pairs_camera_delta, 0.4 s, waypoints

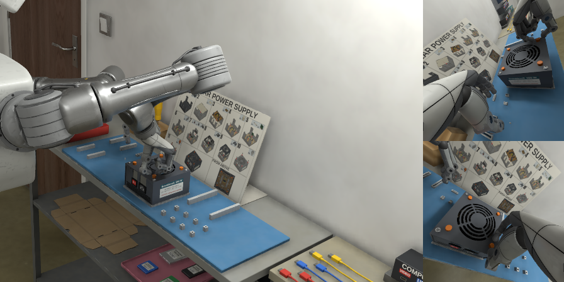R -174 101 1741, -20 94 29, 85 2 53, 9, tips 17 33 122, 18 69 124, 7 47 77, -11 43 71. L -245 4 1951, -9 91 41, -98 -14 10, 62, tips 12 -12 134, 25 -90 135, 6 -90 135, -11 -90 131. Base. Camera 922, 9 -91 -41

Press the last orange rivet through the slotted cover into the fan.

R: position x=+2 y=-1 z=-2 rotation rx=+6.3 ry=+3.6 rz=-5.5 grip=+1 thumb thumb_x=+0 thumb_y=+0 thumb_z=+0 index index_x=+0 index_y=+0 index_z=+0 middle middle_x=+0 middle_y=+0 middle_z=+3 ring ring_x=+0 ring_y=+0 ring_z=+1 | L: position x=+0 y=+0 z=+0 grip=-1 thumb thumb_x=+0 thumb_y=+0 thumb_z=+0 index index_x=+0 index_y=+0 index_z=+0 ring ring_x=+0 ring_y=+0 ring_z=+0 | base forward=+0 left=+0 turn_left=+0.0
